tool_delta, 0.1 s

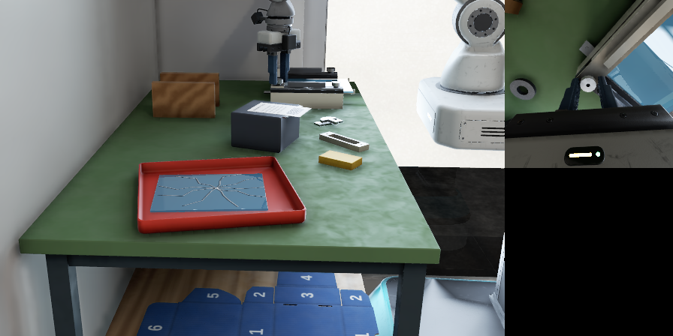R 68 327 1557, 0 100 -1, 72 0 69, 28. Base. Camera 402, 0 34 94, 100 0 0

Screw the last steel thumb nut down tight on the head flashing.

R500500499500500463489 B500500500
